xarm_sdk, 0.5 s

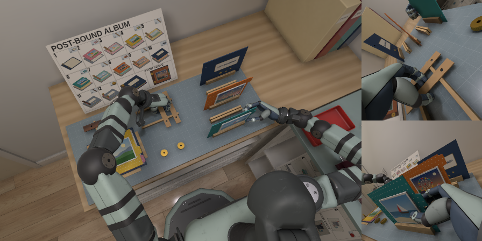R 377 -258 92, -1 99 -16, 100 2 3, 18, tips 13 24 104, 18 54 105, 3 55 106, -10 55 102. L 554 23 35, 0 0 -100, 0 100 0, 26, tips 12 -20 104, 20 -58 105, 6 -59 106, -8 -34 55. Base. Camera 154 119 952, 33 -15 -93, -40 -92 1
right.set_servo_cartesian([377.5, -258.4, 91.9, 168.4, -80.5, 102.5])
right.set_gripper_position(185)
right.move_thumb(12.8, 24.4, 104.4)
right.move_index(17.8, 54.4, 105.1)
right.move_middle(3.2, 54.7, 105.5)
right.move_ring(-10.2, 54.6, 101.8)
left.set_servo_cartesian([554.0, 23.1, 35.3, -179.8, 0.1, -179.9])
left.set_gripper_position(270)
left.move_thumb(12.4, -20.5, 104.4)
left.move_index(20.0, -58.4, 105.1)
left.move_middle(5.8, -59.0, 105.7)
left.move_ring(-8.4, -33.8, 55.4)
base.move(0.0, 0.0, 0.0)

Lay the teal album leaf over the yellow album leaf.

right.set_servo_cartesian([377.4, -254.9, 91.5, 168.4, -80.5, 102.5])
right.set_gripper_position(193)
right.move_thumb(12.9, 24.7, 104.0)
right.move_middle(3.1, 55.5, 105.0)
left.set_servo_cartesian([553.9, 23.0, 35.4, -179.8, 0.1, -179.8])
left.set_gripper_position(269)
left.move_thumb(12.5, -21.0, 104.4)
left.move_index(20.0, -58.1, 105.0)
left.move_middle(5.7, -58.6, 105.7)
left.move_ring(-8.4, -33.8, 54.9)
base.move(-0.2, 0.2, 0.0)
